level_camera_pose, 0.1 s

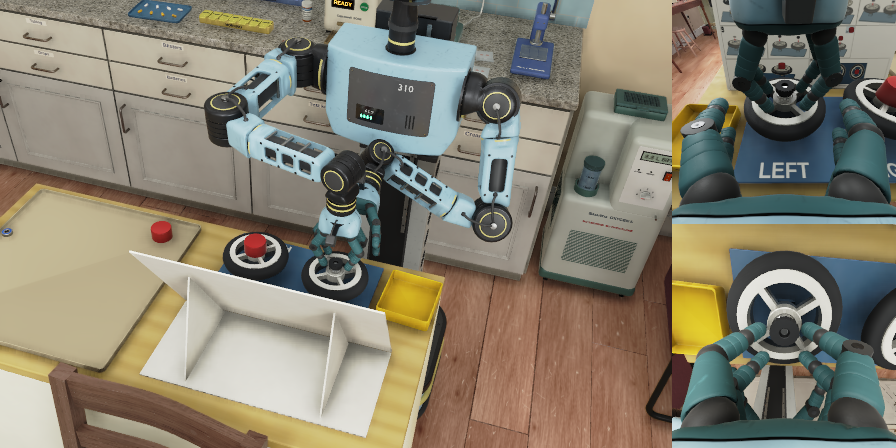R 45 1011 1092, 0 100 0, -97 0 23, 35, tips 19 -26 131, 19 26 131, -19 25 131, -19 -25 131. L 65 1005 1144, -30 37 -88, -95 0 32, 112, tips 19 66 131, 19 -66 131, -19 -66 131, -19 66 131. Base. Camera 1112, 3 64 76, 100 -4 0
R511753523500600500403500523035t500500500i500500500m500500500r500500500 L516751536470537412405500532112t500500500i500500500m500500500r500500500 B500500500

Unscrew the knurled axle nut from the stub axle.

R514753522501600500438501578035
